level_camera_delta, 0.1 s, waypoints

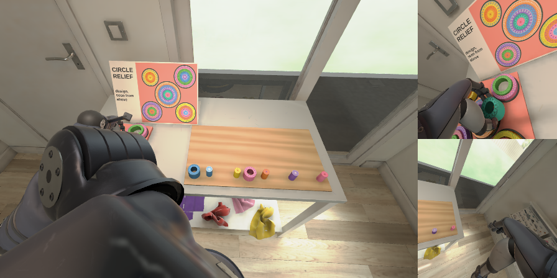R 405 262 143, 0 100 0, 75 0 66, 96, tips 15 -12 123, 21 106 124, 4 106 125, -13 107 122, -28 104 102. L -379 610 498, 2 100 0, 29 0 -96, 42, tips 15 -16 124, 24 -73 125, 6 -73 125, -10 -42 56, -22 -42 51. Base. Head 49 52. Camera 712, 0 79 62, 100 0 0

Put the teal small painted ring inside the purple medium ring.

R500500500 L452500505500495501486t501480496i499510498m500510497r500500500l500500500 B500500500 E498500
